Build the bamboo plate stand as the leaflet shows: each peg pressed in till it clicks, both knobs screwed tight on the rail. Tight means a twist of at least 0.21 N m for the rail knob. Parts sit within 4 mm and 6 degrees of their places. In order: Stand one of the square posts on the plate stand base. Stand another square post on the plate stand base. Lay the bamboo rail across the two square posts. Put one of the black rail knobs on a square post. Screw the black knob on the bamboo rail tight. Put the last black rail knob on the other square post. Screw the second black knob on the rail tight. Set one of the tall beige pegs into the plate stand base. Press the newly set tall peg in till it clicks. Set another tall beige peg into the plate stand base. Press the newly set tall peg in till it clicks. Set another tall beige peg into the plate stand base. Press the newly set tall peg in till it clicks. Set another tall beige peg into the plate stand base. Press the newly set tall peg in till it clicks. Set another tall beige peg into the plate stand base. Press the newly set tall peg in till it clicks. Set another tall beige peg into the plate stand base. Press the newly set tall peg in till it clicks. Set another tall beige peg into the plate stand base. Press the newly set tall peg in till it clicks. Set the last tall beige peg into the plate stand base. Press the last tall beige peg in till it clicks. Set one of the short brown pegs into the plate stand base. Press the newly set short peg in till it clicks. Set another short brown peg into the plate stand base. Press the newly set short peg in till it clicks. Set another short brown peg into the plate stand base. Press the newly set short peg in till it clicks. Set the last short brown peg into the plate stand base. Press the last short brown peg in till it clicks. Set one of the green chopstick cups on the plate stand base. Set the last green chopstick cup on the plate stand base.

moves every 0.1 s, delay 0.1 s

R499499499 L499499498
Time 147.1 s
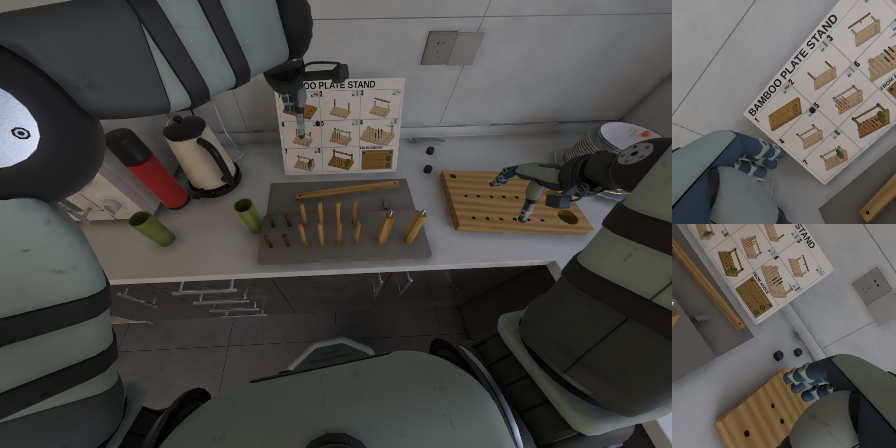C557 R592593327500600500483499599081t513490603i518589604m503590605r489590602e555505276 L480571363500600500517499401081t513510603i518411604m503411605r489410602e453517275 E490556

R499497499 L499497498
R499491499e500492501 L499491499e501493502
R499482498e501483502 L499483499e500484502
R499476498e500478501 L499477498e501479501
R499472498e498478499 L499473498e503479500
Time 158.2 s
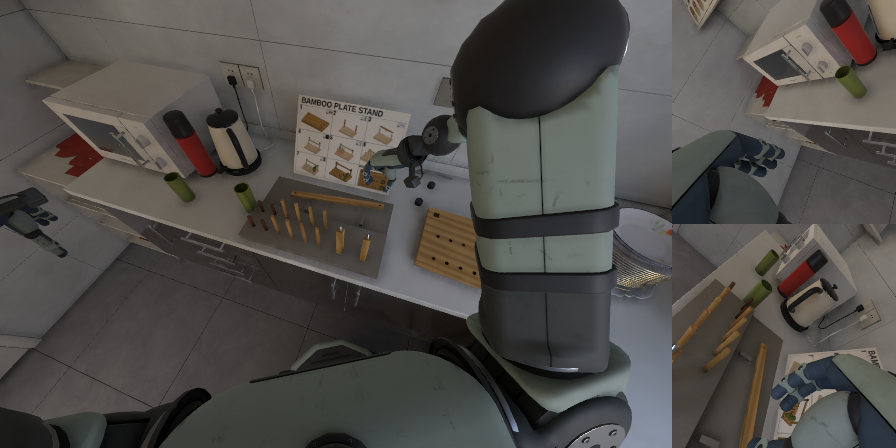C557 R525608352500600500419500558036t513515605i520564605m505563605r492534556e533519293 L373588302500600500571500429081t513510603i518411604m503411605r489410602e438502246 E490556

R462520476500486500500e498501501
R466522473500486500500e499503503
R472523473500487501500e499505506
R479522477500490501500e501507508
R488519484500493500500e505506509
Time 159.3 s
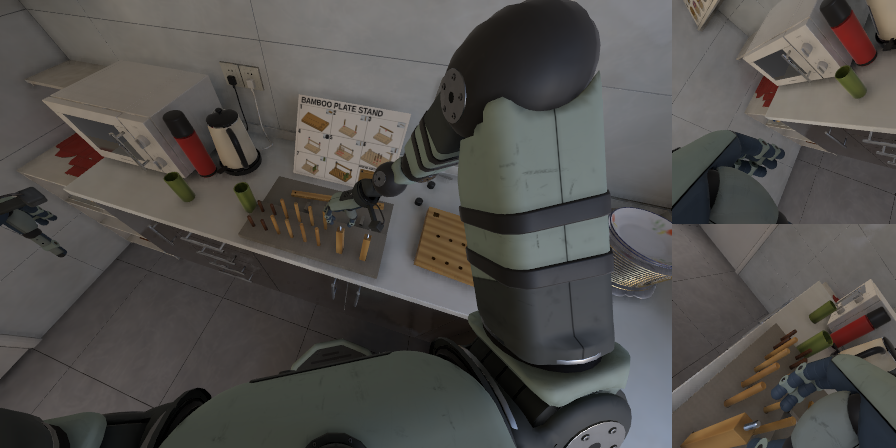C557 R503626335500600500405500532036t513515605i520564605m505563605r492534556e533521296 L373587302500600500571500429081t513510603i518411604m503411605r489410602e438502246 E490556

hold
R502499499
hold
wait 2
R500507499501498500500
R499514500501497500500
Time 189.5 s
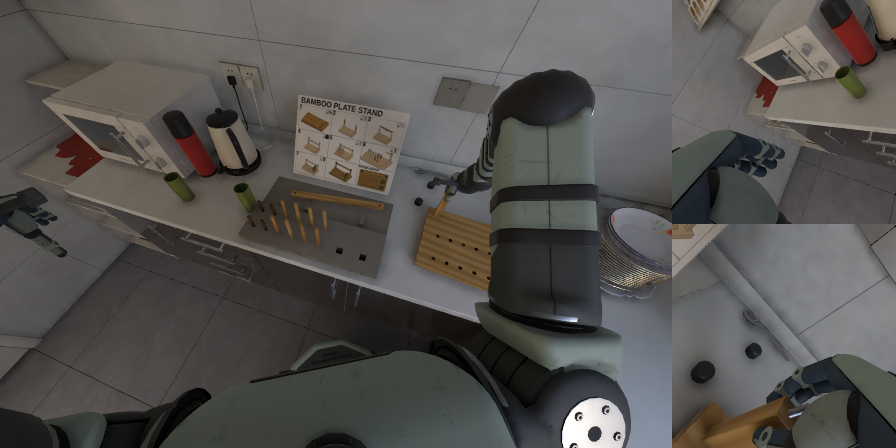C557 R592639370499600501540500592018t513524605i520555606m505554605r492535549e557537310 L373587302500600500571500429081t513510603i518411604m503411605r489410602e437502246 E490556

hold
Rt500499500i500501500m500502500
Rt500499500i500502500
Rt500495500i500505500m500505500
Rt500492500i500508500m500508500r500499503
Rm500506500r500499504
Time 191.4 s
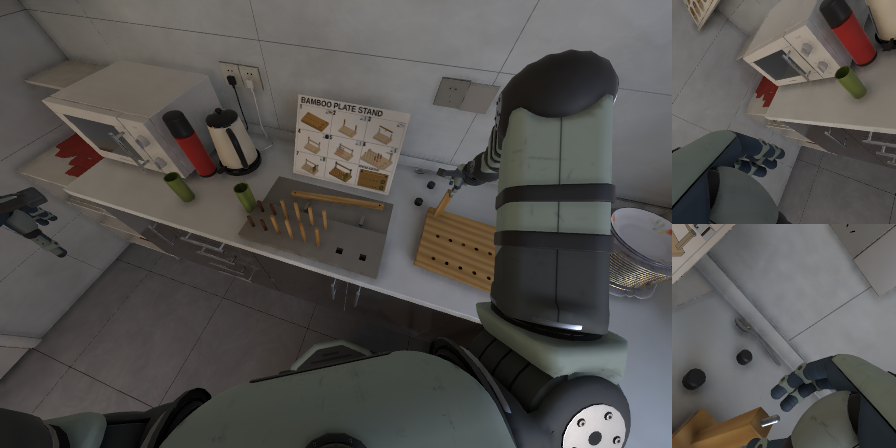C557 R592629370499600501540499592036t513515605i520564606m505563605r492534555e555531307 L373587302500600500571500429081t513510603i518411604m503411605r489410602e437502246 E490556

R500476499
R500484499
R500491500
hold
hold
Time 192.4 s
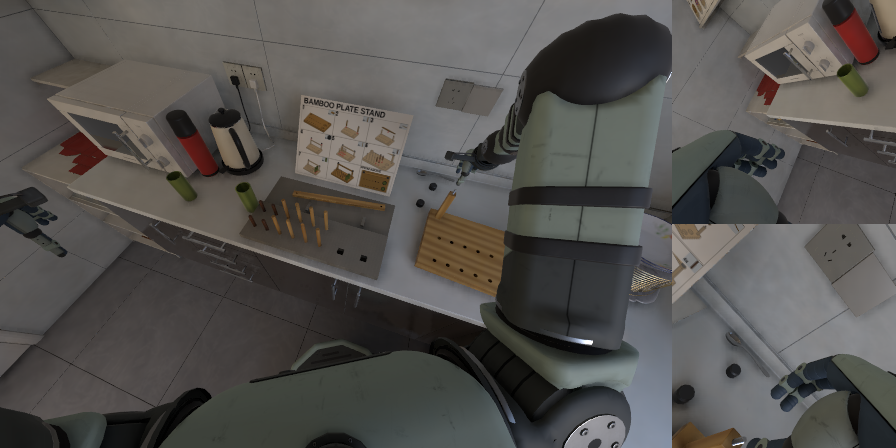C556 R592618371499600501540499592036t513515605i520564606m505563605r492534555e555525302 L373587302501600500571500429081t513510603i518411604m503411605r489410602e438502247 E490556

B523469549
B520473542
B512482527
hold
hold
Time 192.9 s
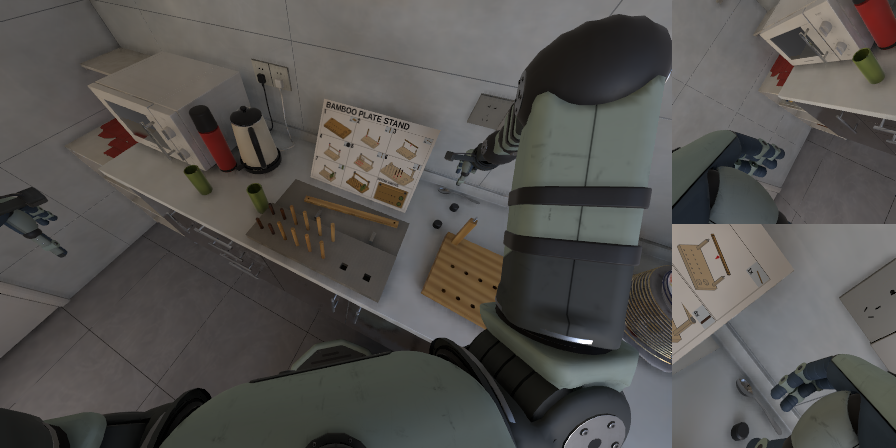C557 R591620369498600500540501592036t513515605i520564606m505563605r492534555e552525299 L372587301500600499570500429081t513510603i518411604m503411605r489410602e435501243 E490556

hold
hold
hold
hold
hold
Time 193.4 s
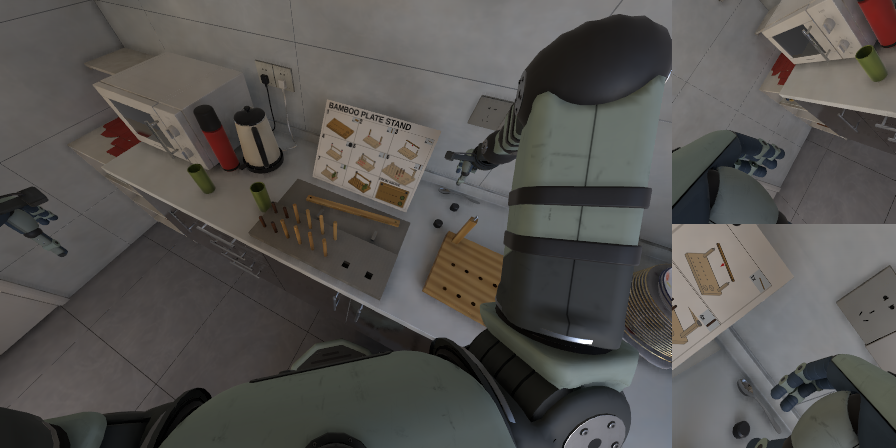C557 R592618370499600501540500592036t513515605i520564606m505563605r492534555e554525302 L373587302500600500570500429081t513510603i518411604m503411605r489410602e438502246 E490556

hold
hold
hold
E493500
E471500
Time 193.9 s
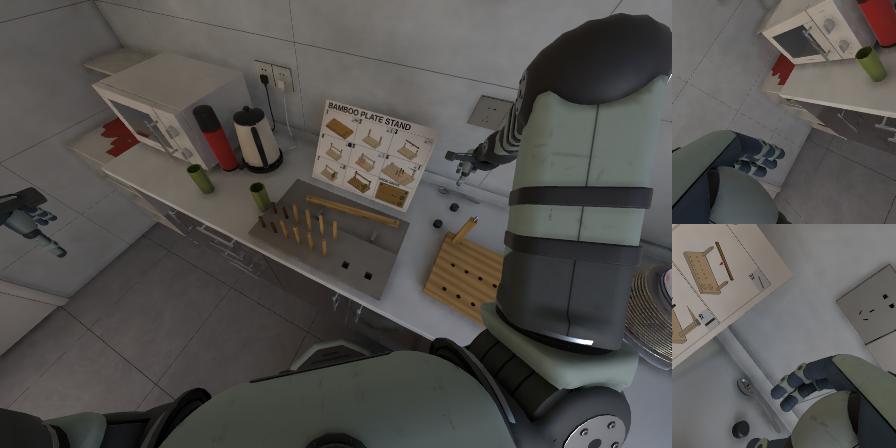C557 R592618370499600501540499592036t513515605i520564606m505563605r492534555e554525302 L373587302500600500571500429081t513510603i518411604m503411605r489410602e438502246 E490556

E438500
E407500
E389500
E390500
E410500
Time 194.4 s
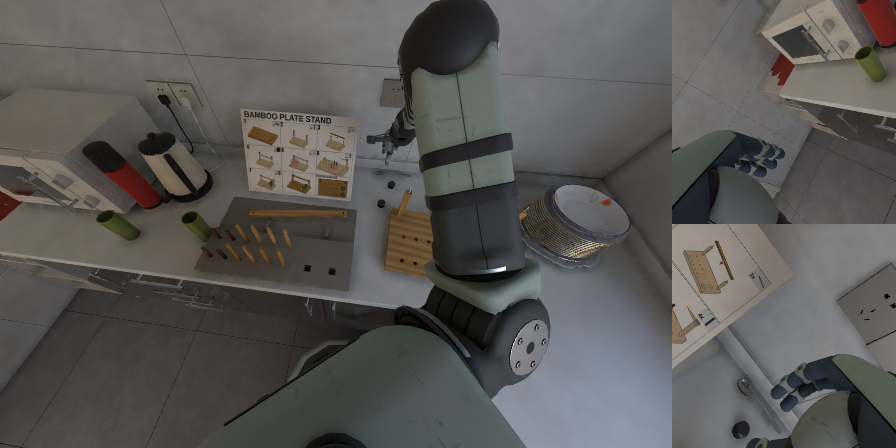C557 R530618395499600500501500600036t513515605i520564606m505563605r492534555e522525318 L356587246500600500593500463081t513510603i518411604m503411605r489410602e437502221 E467556

E444500
hold
hold
hold
hold
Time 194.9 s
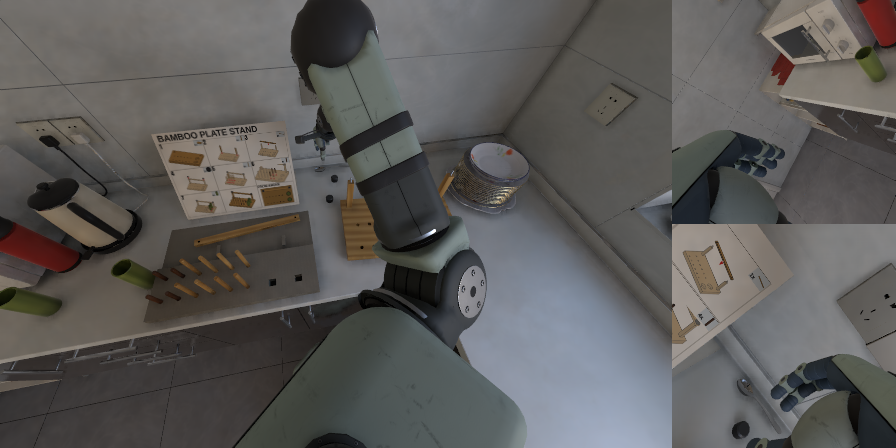C557 R488618398499600500475500597036t513515605i520564606m505563605r492534555e500525321 L357587210500600500599500487081t513510603i518411604m503411605r489410602e442502205 E452556

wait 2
R496494496t500499500m500501500
R491490492i500501500
R481495485500499500500
R472503479
R465512475500498499500
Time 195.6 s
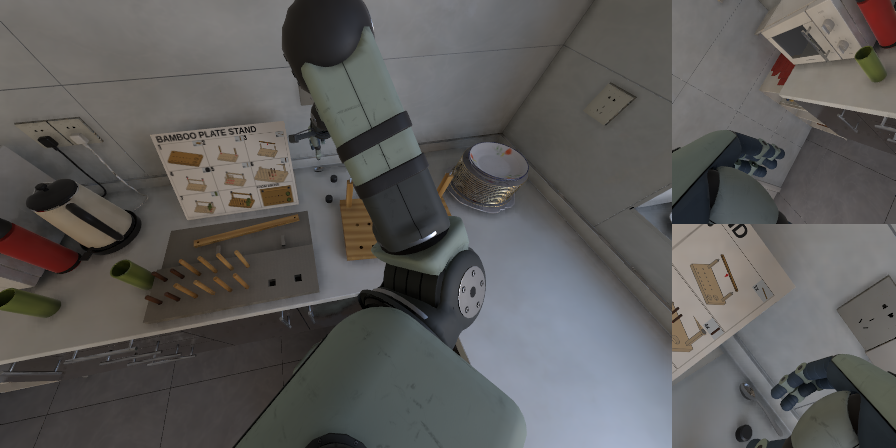C557 R483616395498600500475500597037t513514605i520564606m505564605r492534555e497523317 L357587210500600500599500487081t513510603i518411604m503411605r489410602e442502205 E452556

R461518473
R461522473500498500500
R462525473500498500500
R464526474500498500500
R465528474500498500500
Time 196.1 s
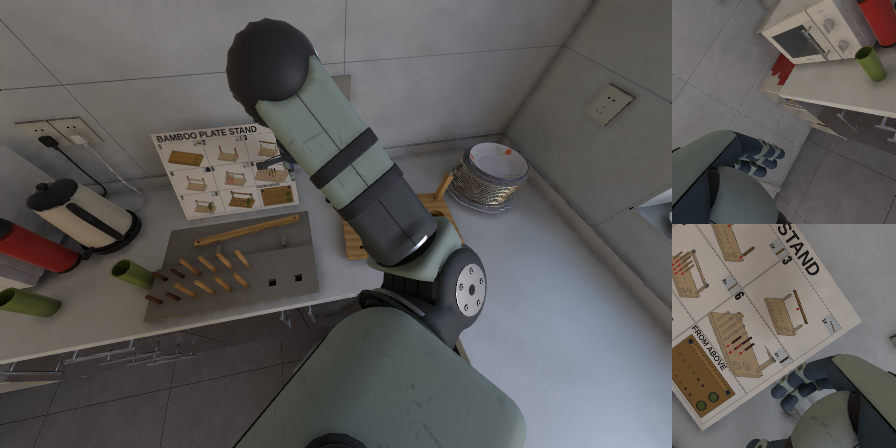C557 R463626381499600500471500596038t513514605i520565606m505564605r492534555e484528309 L357587210500600500599500487081t513510603i518411604m503411605r489410602e442502205 E452556

R466530475e483520497
R468531477500499500500e489520505
R472531480500498500500e490522507
R478529484e492523509
R487524490e494520507
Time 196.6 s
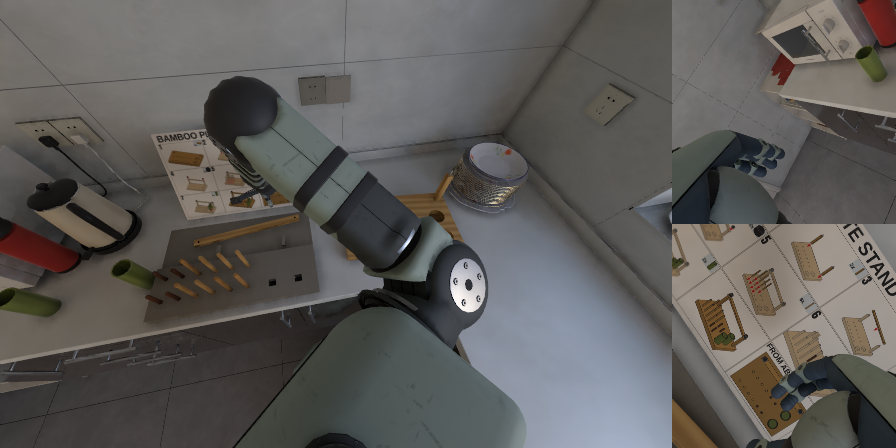C557 R444643369500600500468500595038t513514605i520565606m505564605r492534555e476539308 L357587210500600500599500487081t513510603i518411604m503411605r489410602e442502205 E452556

R494517495e494516504
R498509497e496510502
hold
hold
hold
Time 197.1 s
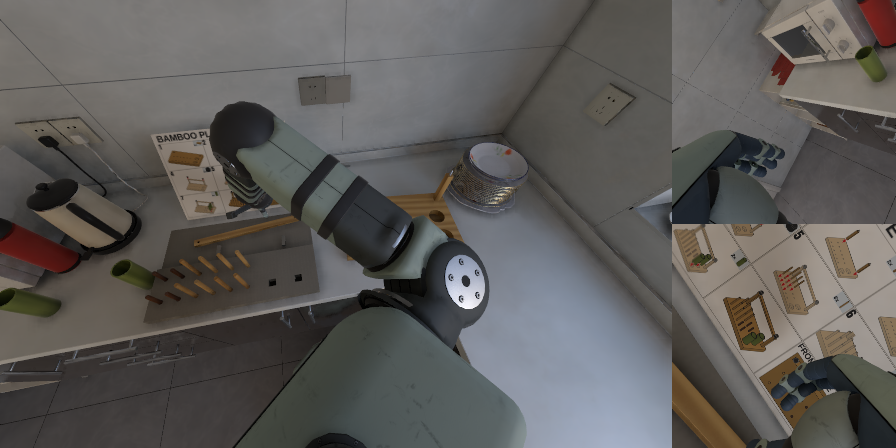C557 R440651366500600500468500595038t513514605i520565606m505564605r492534555e473545310 L357587210500600500599500487081t513510603i518411604m503411605r489410602e442502205 E452556

hold
hold
R502499501
R503499501
R502499501
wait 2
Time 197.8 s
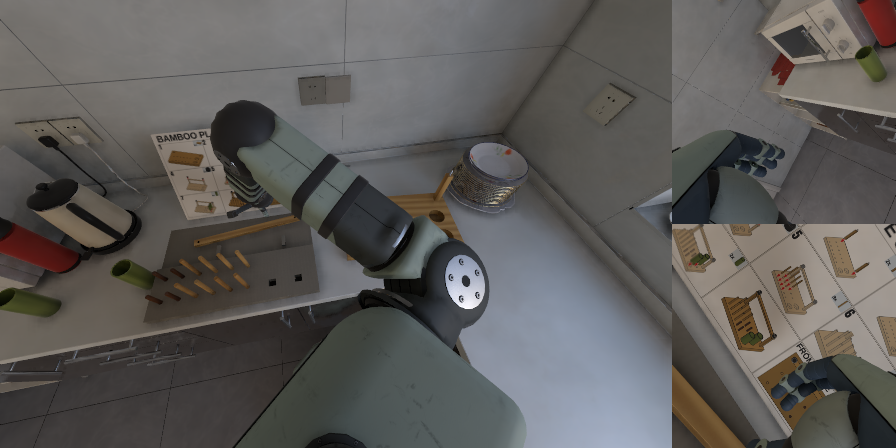C557 R440651366500600500468500595038t513514605i520565606m505564605r492534555e474545311 L357587210500600500599500487081t513510603i518411604m503411605r489410602e442502205 E452556

R493503496
R483508493e495513501
R476511490e493518501
R472512489500501500500e490522497
R471514487e489525495
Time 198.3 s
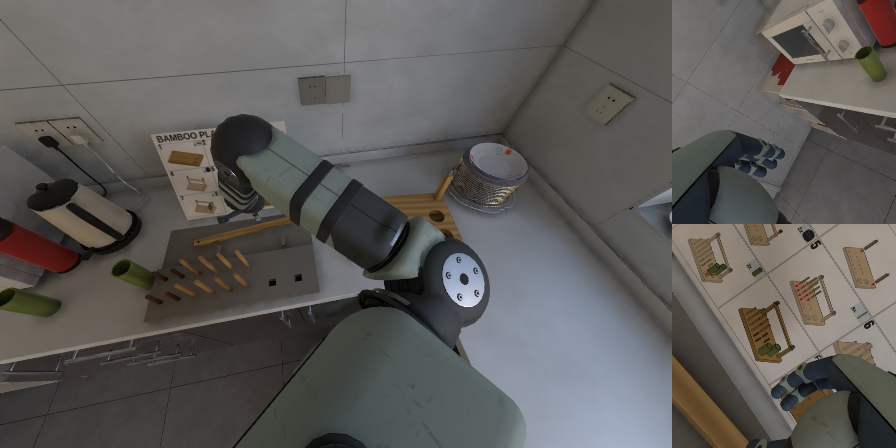C557 R432655363500600500468500595038t513514605i520565606m505564605r492534555e472549310 L357587210500600500599500487081t513510603i518411604m503411605r489410602e442502205 E452556

R474515488500501500500e492527500
R482518492
R490522496t500503500i500498500m500498500
R497521499t500505499
R501518500t500509498i499496499m500496499r500500498
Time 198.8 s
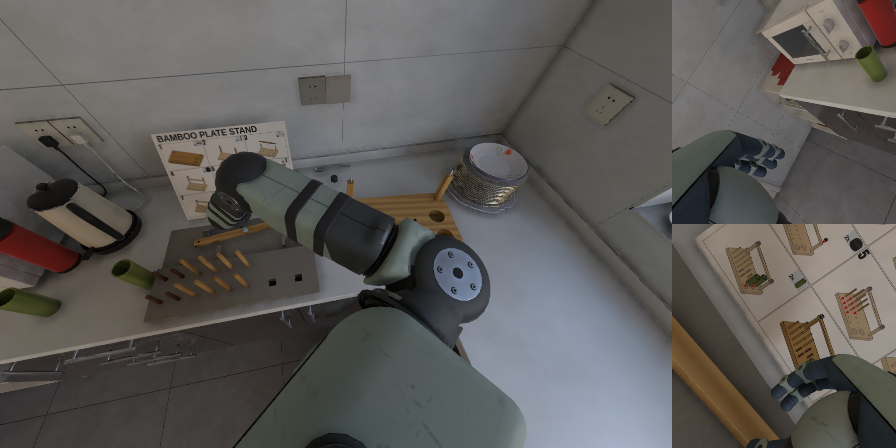C557 R421665359500600500469501595035t513516605i520564606m505563605r492534555e468563309 L357587210500600500599500487081t513510603i518411604m503411605r489410602e443502205 E452556

R502514500t500502500i500499500m500499500r500501500
R501510500t500498500i500499500r500500501
R501505500t500496501r500500501
hold
Rt500499500
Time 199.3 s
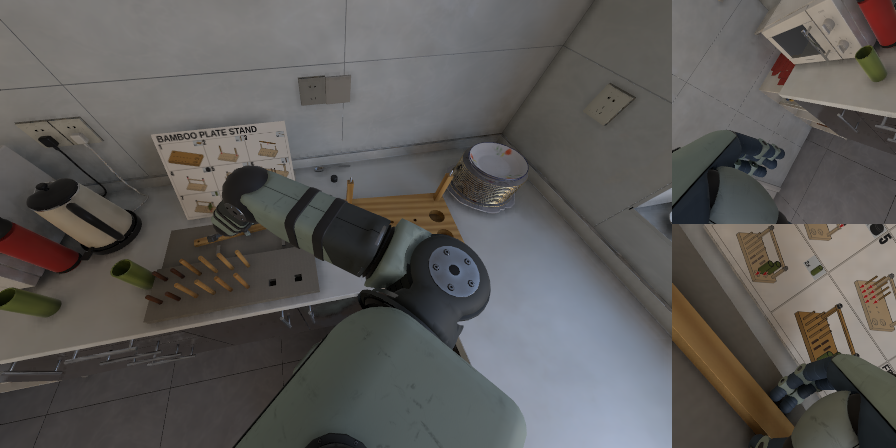C557 R421671359500600500469500595032t513517604i520562605m505562605r492534556e467570310 L357587210500600500599500487081t513510603i518411604m503411605r489410602e442502205 E452556

Rt500502500i500498500m500498500
Rt500506500i500495500m500495500
Rt500505500
Rt500505500i500494500m500495500
Rt500505500i500494500m500495500
Rt500499500i500494500m500495500
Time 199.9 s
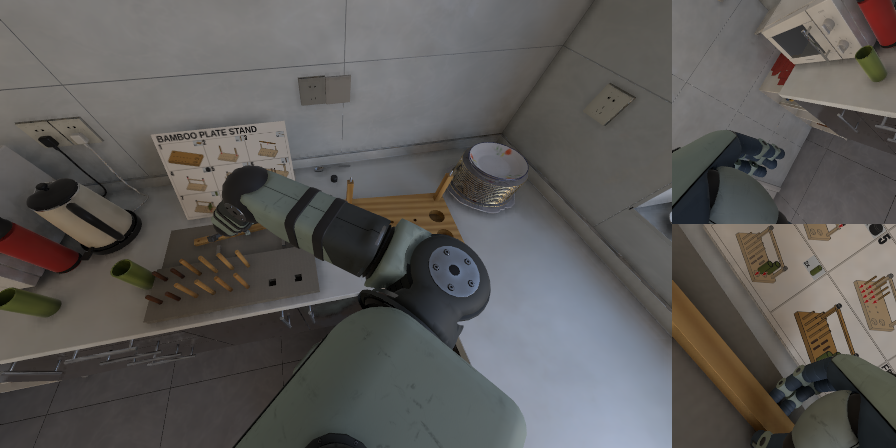C557 R421671359500600500469500595023t513522605i520558606m505556605r492534556e467570310 L357587210500600500599500487081t513510603i518411604m503411605r489410602e442502205 E452556

Rt500499500i500493500m500500499
Rt500505499i499497499m500498499
Rt501512498i499497499m500497499r500500498
Rt501513497i499497498m500496499
Ri499495498m500495498r500500497
hold
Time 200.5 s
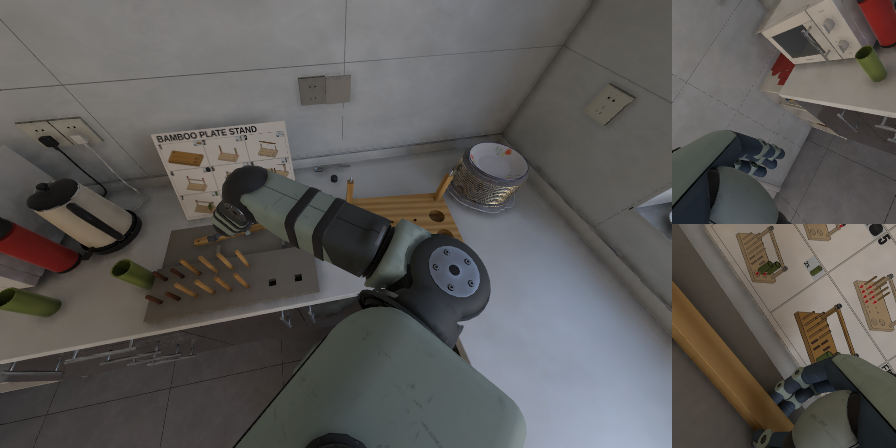C557 R421671359500600500469500595020t513523605i520556606m505555605r492534554e467569310 L357587210500600500599500487081t513510603i518411604m503411605r489410602e442502205 E452556

R502500500m500494498r500500498
R502496500500501500500r500500498
R502491500
R501487500r500500498
R501486500
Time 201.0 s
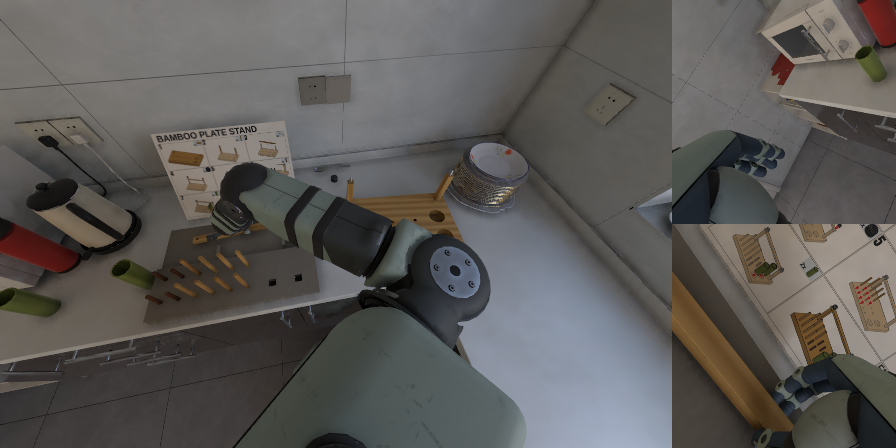C557 R421669359500600500470500595020t513523605i520555605m505555605r492534551e467568309 L357587210500600500599500487081t513510603i518411604m503411605r489410602e443502205 E452556

R501482500r500500498
R501480500
R501481500
R501485500i500495499r500501499
R501491500
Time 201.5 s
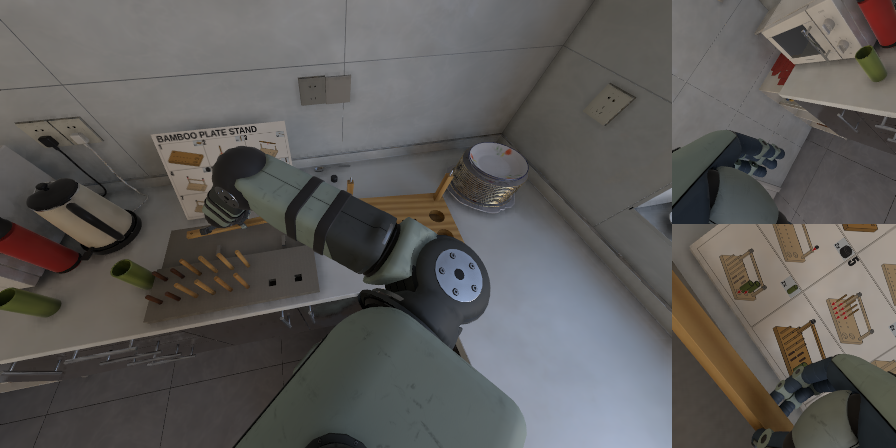C557 R421660359500600500470500595020t513523605i520555605m505555605r492534549e468560309 L357587210500600500599500487081t513510603i518411604m503411605r489410602e443502205 E452556

hold
hold
R502489500t500509498r500501499 L500493505500503500500e499501507
R502477500i499496499m500495498 L498488510500507500500e499502512
R504465501500502500500t500508498r500501500 L497487516500511500500e496503512
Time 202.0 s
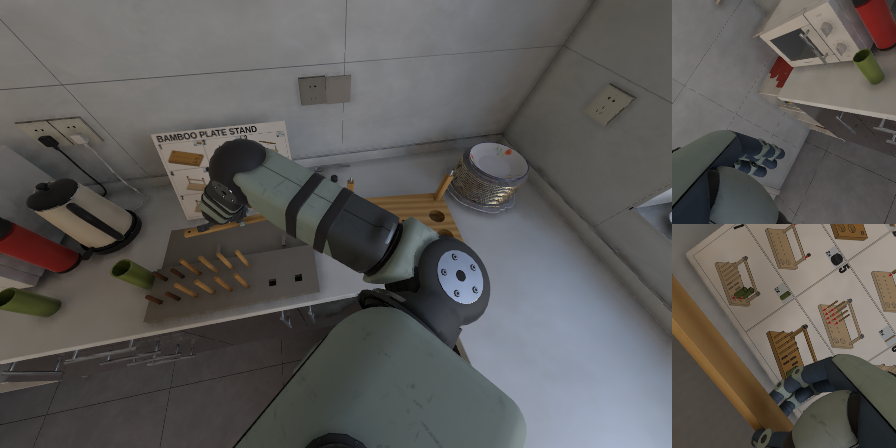C557 R421655359500600500470500595020t513523605i521555605m505555605r492535547e469557308 L357586211500600500599500484081t513510603i518411604m503411605r489410602e443502206 E452556

R508457501500504500500 L495489521500514500500e492505511
R513452502500508500500r500500501 L495491525500517501500e489506514
R519451504500513499500 L495493527500518501500e487508516
R524455505500516500500t501508498i500497499 L497494529500519500500e486508513
R527462506500518500500r500499501 L498495530500519500500e486506505
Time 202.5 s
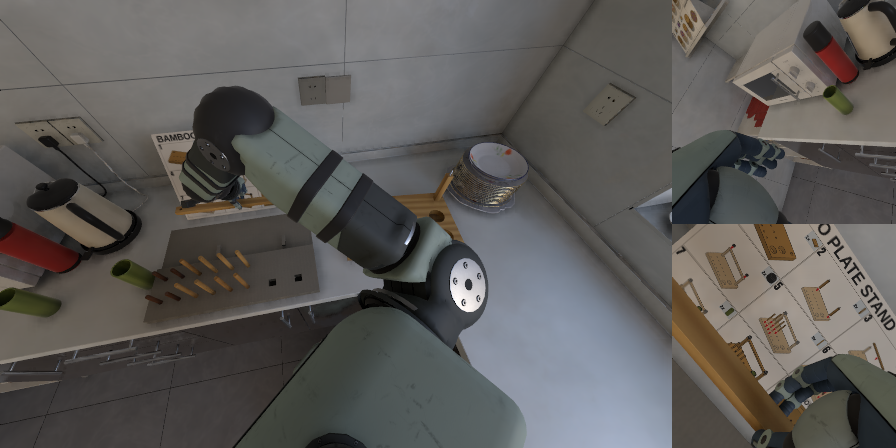C557 R427631360500600500485500599020t513522605i520555605m505555605r492536548e474539305 L353581224500600500590500456081t513510603i518411604m503411605r489410602e439504213 E452556

R527469506500519499500 L500495530501518500500e487505500
R527473505500519499500 L501496530501519500500e486505498
R527478505500518499500 L502497529500519500500
R527480505500519500500 L503497529500518500500
R527483506500519500500 L505497529500518500500
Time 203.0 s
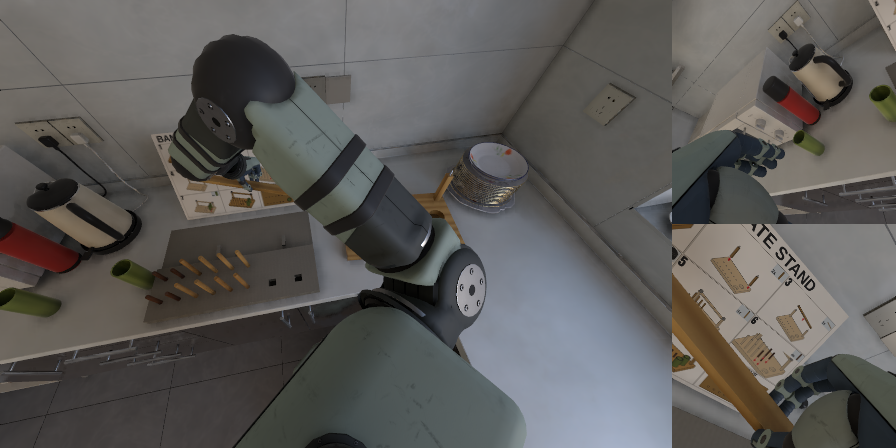C557 R442617363501600500520500598020t513522605i521555605m505555605r492535549e481528303 L353579241501600500568499427081t513510603i518411604m503411605r489410602e433507214 E452556

R527484506500518499500 L507498530500519501500
R527486505500519499500 L508498530500519501500
R527487505500519500500 L509498529501518500500
R527488506500518500500 L510498528501518500500
R528490505500518499500 L511499527500519500500
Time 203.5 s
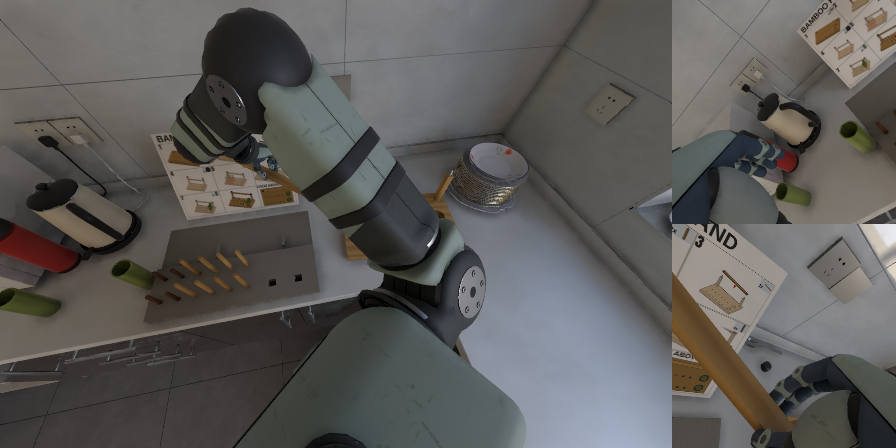C557 R456609366500600499553500585020t513522605i521555605m505555605r492535549e484524303 L356579257500600500539500408081t513510603i518411604m503411605r489410602e427510215 E452556

R527491505500519499500 L513499527500519500500
R527491506500519500500 L514500527500518500500
R527492505500518500500 L516500527500518500500
R527493505500518500500 L517499526500519500500
R527493505500519500500 L518500525500519500500
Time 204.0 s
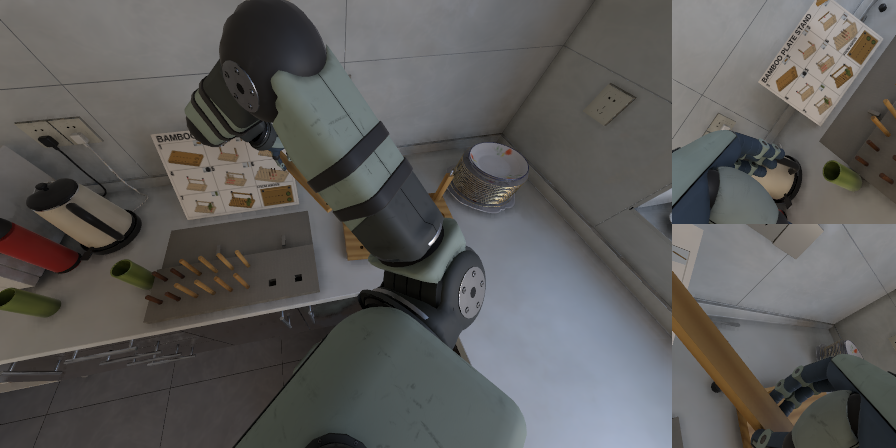C557 R470605369501600499579500561020t513522605i521555605m505555605r492535549e487523306 L363579272500600500504500400081t513510603i518411604m503411605r489410602e420515217 E452556

R527494505500519499500 L519501524500518500500
R527495505500519499500 L520501524501518500500
R528496505500518500500 L521501523501519500500
R527496505500518500500 L522501521500519500500
R527496505499519500500 L524501521500519500500
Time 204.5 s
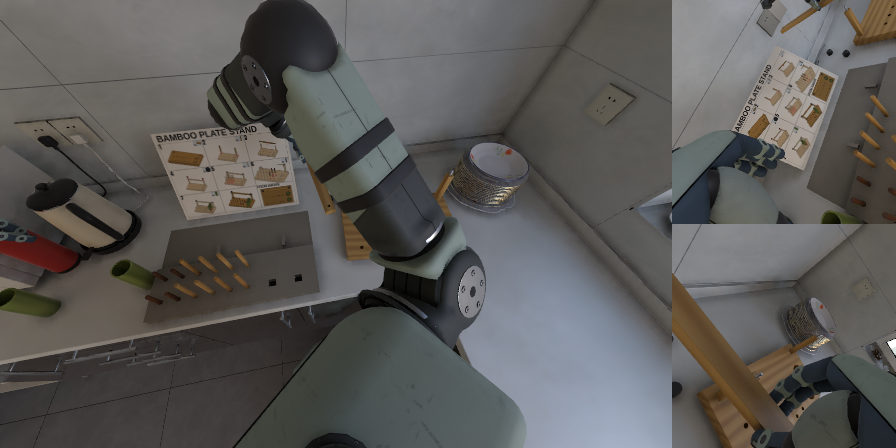C557 R484602372500600499596500530020t513522605i521555605m505555605r492535549e490524311 L373579285500600500469500405081t513510603i518411604m503411605r489410602e414521221 E452556

R527497505499519500500 L524502520500518500500
R527497504500518500500 L525503518500518500500e489518509
R527498504500518500500 L526503517500518500500e490517508
R527498504500518500500 L527503515500519500500e490520511
R527499504500519500500 L528504515500519500500
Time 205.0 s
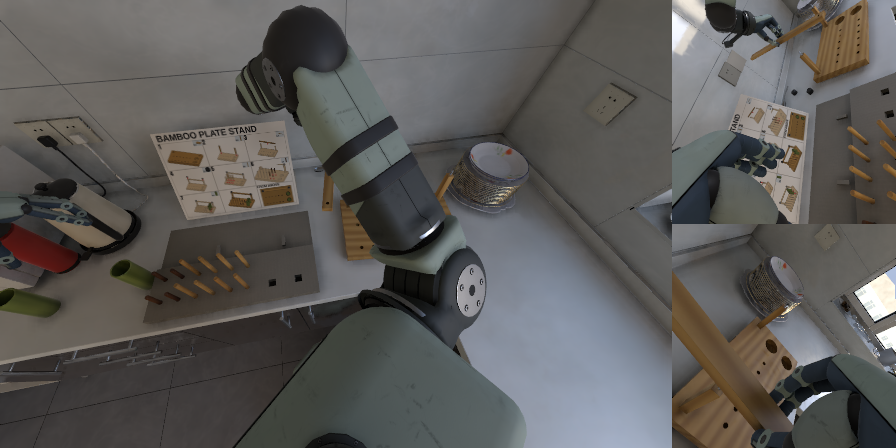C557 R498601375499600497600500494020t513522605i521555605m505555605r492535549e493527317 L386580296500600500438500421081t513510603i518411604m503411605r489410602e410529226 E452556

R527500504500519500500 L528505514500519500500
R527500505500518499500 L529506513500519500500
R527500504500518500500 L529507511500518500500
R527500504500519500500 L527508508500516499500
R527501503500519500500 L525509506500515499500
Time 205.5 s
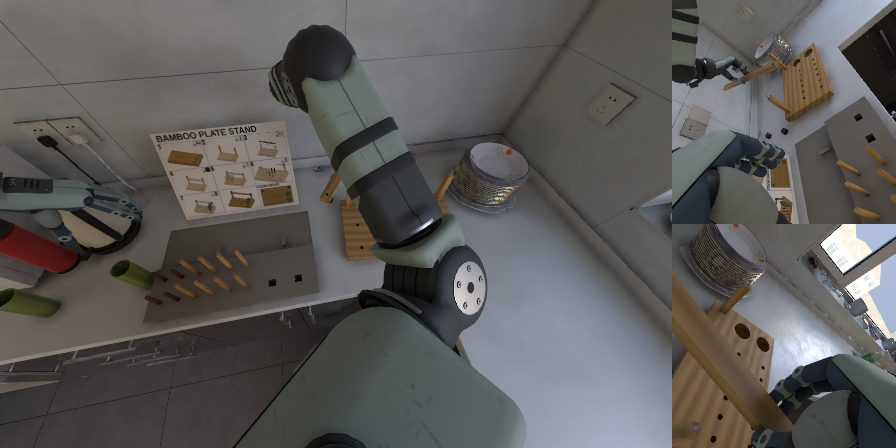C557 R513601378498600498592500460020t513522605i521555605m505555605r492535549e496532324 L401584303500600500415499448081t513510603i518411604m503411605r489410602e408538233 E452556

R526502503500518500500 L518510503501511500500
R526502503500518500500 L512511501501507500500
R526503503500518500500 L507507499
R526504503500519500500 L502502497500501500500
R526504503500519500500 L501500497
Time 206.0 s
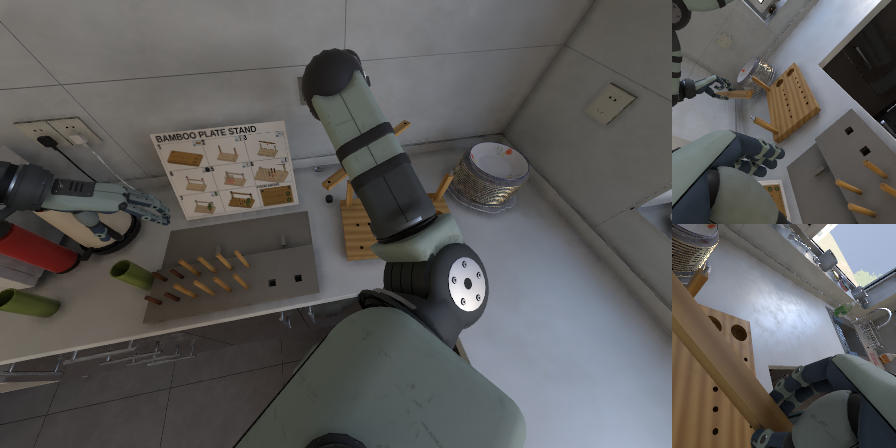C557 R527603380498600498572500431020t513522605i521555605m505555605r492535549e500540332 L408588305500600500408500461081t513510603i518411604m503411605r489410602e409542238 E452556

R527504503500518500500
R526505504500518500500e520512514
R526506504501519500500e525508513
R526508503501519501500e527508512
R526509503500518501500e528509511
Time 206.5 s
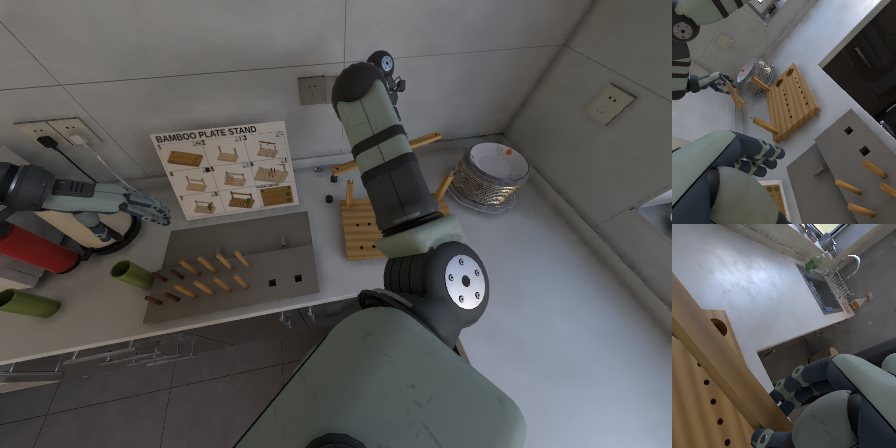C557 R541606383497600499543500410020t513522605i521555605m505555605r492535549e510547340 L407588305500600500408500461081t513510603i518411604m503411605r489410602e409542238 E452556

R526512503500518500500e530512511
R524515503501517500500e530514510
R520520502501515500500e528515508
R515524501500511500500e523515506
R508523500
